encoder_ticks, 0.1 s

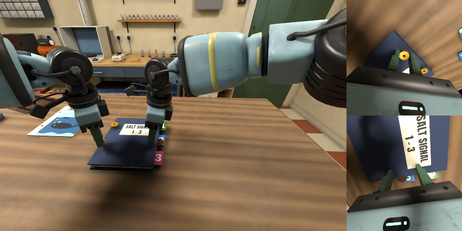R joints 154 5 -124 73 -45 63 149, 593 12 41, 4 21 -98, 99 -14 1, 60. L joints 151 30 -109 88 -68 85 167, 567 164 63, 0 0 -100, 91 40 0, 25. Torso joints 270. Base. Head -7 34. Camera 242 -12 349, 82 -11 -56, -13 -99 0
3805,2107,642,2875,1531,2760,3738,60,3764,2391,804,3055,1274,3018,3954,25,270,0,0,2048,1964,2436

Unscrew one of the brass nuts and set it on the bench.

3804,2106,640,2878,1527,2754,3739,60,3764,2391,804,3054,1274,3018,3953,12,270,0,0,2048,1964,2436
